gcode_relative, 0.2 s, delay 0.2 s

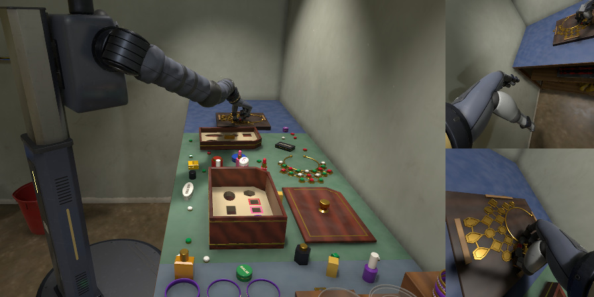R 731 -36 804, 5 0 -100, 100 -2 5, 3, tips 18 33 107, 19 57 108, 6 45 62, -10 43 56, -22 42 51. L 397 414 1063, 0 0 -100, -100 0 0, 96, tips 15 12 123, 21 -106 124, 4 -106 125, -13 -107 122, -28 -104 102. Base. Camera -352 -1050 1290, 64 67 -39, 73 -68 2

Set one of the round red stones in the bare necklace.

T1 G91 G1 X0.0 Y0.3 Z1.7 A0.0 B0.0 C0.0 S7.2
T1 M100 (thumb) -0.9 -3.1 0.2
T1 M100 (index) -0.7 4.4 -0.5
